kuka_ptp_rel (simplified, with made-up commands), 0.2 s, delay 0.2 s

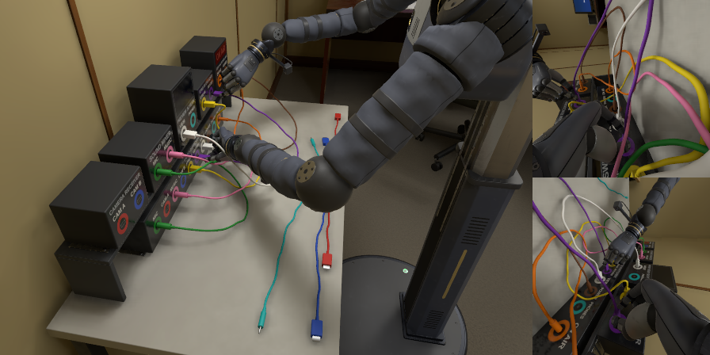R joints 30 49 -45 98 75 -33 -89, 590 -196 167, 76 2 -65, -6 100 -3, 2, tips 17 36 124, 16 61 126, 7 45 63, -11 43 56, -22 42 51. L joints 38 21 -75 75 6 -11 -24, 589 -22 51, 82 -8 -57, 6 100 -5, 3, tips 14 -34 124, 16 -59 126, 7 -46 63, -11 -43 56, -22 -42 51. Torso joints 799. Base. Camera 267 829 673, 15 -78 -61, -98 -18 0

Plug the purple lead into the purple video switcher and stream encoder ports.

R: PTP_REL {A1 -0.10, A2 -0.46, A3 -0.15, A4 1.05, A5 -5.42, A6 0.09, A7 5.76}
R: GRIP(0.0)
L: PTP_REL {A1 -1.98, A2 -0.93, A3 2.82, A4 0.35, A5 -1.83, A6 -1.90, A7 -0.19}
L: GRIP(0.0)
